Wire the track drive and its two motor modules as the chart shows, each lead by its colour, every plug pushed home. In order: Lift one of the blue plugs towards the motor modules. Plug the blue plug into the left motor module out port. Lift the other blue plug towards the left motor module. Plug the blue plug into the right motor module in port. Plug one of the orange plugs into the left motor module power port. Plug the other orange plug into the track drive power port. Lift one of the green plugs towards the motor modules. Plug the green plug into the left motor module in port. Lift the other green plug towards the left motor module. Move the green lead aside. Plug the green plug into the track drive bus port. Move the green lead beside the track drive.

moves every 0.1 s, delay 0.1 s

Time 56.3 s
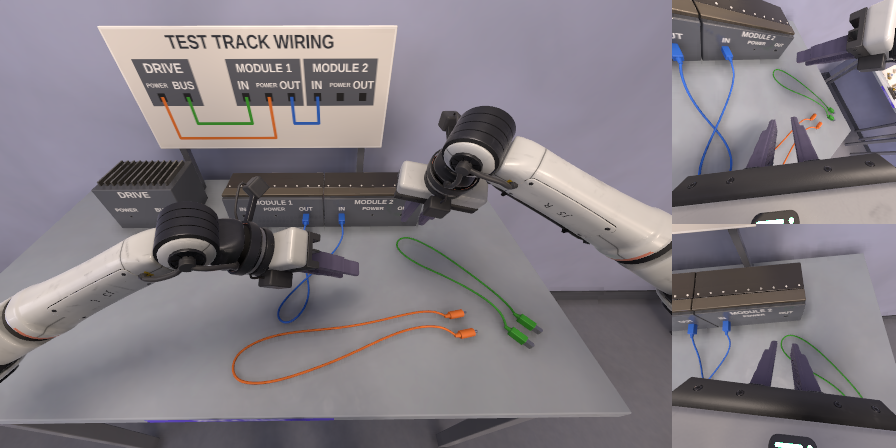C545 R545600347501589546597510478026e604565279 L508603314570566528572439466027e394585274 E503545

R549497485495507503500 L538504461506512505500
R549498486495507503500 L539504463507513506500
R550498486495507503500 L540505465508514507500
R550498486495507503500 L542506468509516508500
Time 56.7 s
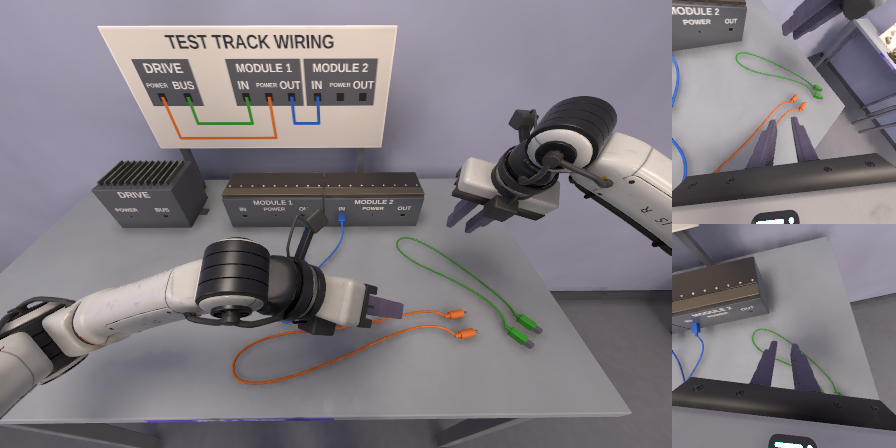C545 R566599341501591540594513467026e618563266 L525605297569569522568449448027e410590281 E503545

R549499486495508504500 L544507473510517508500
R543500488495508503500 L543507483510519509500
R535500490496506502500 L540508493511520509500
R525499494497504502500 L535510506511520509500
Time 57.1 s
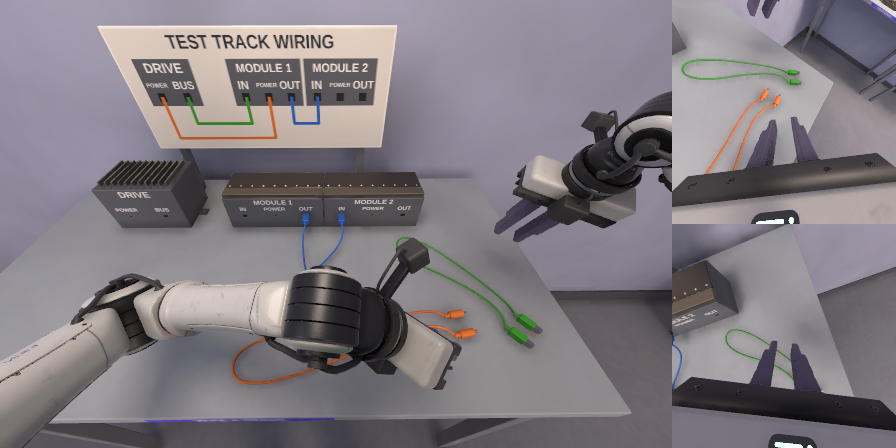C545 R587598335500594534589515456026e627560254 L544608285564575516557467425027e433588290 E503545

R515499496498503501500 L530511518511520509500
R507500498 L524512530511519508500
L517514539510518508500
R500500500500500500500 L510515540508514506500
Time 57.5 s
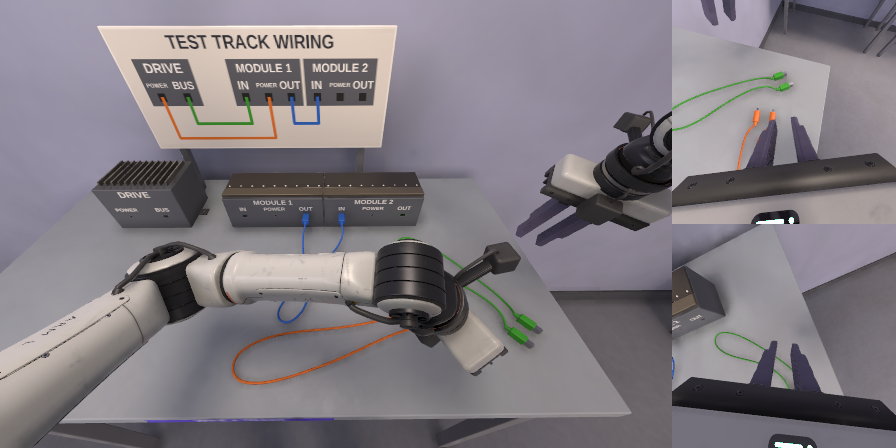C545 R595598333500595531586516452026e630558250 L558613292557581512535489407027e448578295 E503545

L505514536505509503500
L501512526503505502500
L500509515
L500505506501501500500
